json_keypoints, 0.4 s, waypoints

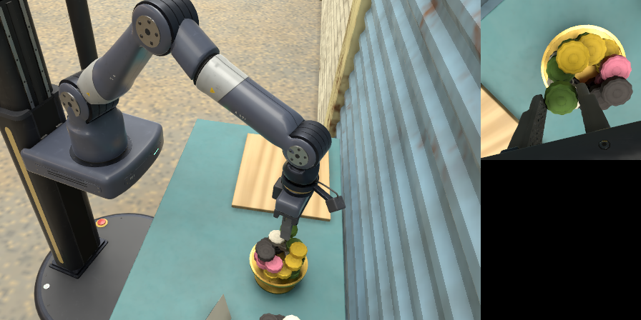R 626 -106 133, 0 0 -100, -10 -99 0, 36. Base. Camera 699 -669 792, -25 71 -65, 93 37 5
{"arm": {"points": [625.9, -106.6, 253.3, 628.6, -78.2, 133.4, 622.9, -134.3, 133.2]}, "base": [0.0, 0.0, 0.000]}

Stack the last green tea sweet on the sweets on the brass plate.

{"arm": {"points": [625.8, -106.7, 232.5, 628.8, -78.8, 112.8, 623.2, -132.6, 112.3]}, "base": [0.2, 0.2, 0.000]}
